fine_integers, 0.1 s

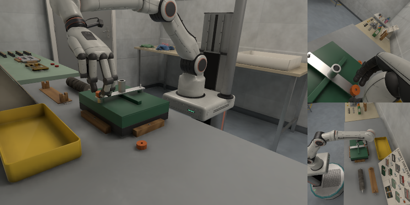R 694 94 939, 2 0 -100, -6 100 0, 42, tips 21 35 177, 34 98 178, 9 98 178, -14 57 94, -31 55 85. Camera 1016 686 1145, -65 -67 -35, -73 68 4
69414,9376,93895,-961,31244,51,4242,2146,3458,17690,3395,9837,17790,915,9822,17756,-1404,5683,9377,-3060,5535,8457

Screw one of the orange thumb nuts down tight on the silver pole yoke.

69420,9488,93729,-4318,31139,26,4213,2158,3458,17692,3395,9878,17786,910,9749,17748,-1413,5736,9325,-3019,5503,8416
